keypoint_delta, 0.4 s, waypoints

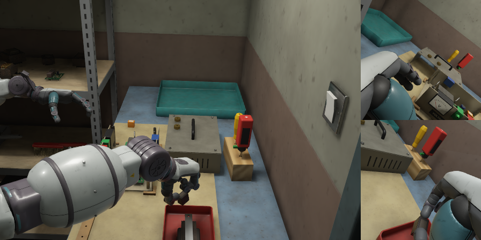R 27 644 796, 9 99 11, 73 -14 67, 11, tips 26 36 132, 26 79 136, 9 56 79. L -394 613 1231, 56 39 -73, -80 0 -60, 105, tips 21 5 153, 30 -121 155, 6 -121 154. Base. Camera 1549, 1 45 89, 100 -3 0

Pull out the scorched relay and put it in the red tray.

R518545482511500504498503486t500507497i501493496m500499500 L500500500t500500501m499500500 B500500500
